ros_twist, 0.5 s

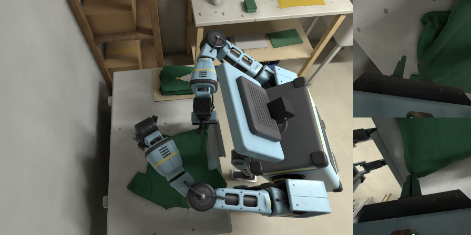R 374 -101 891, -15 -2 -99, 99 0 -15, 3. L 641 23 925, 12 -4 -99, -86 50 -12, 31. Base. Camera 467 416 1940, 4 -47 -88, -100 -4 -3

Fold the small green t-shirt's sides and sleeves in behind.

right_twist: {linear: {x: 0.000, y: 0.000, z: 0.000}, angular: {x: 0.00, y: 0.00, z: 0.00}}
right_gripper: {position: 0.004}
left_twist: {linear: {x: -0.050, y: -0.109, z: -0.021}, angular: {x: -0.01, y: 0.08, z: 0.07}}
left_gripper: {position: 0.034}
cmd_vel: {linear: {x: 0.000, y: 0.000}, angular: {z: 0.000}}
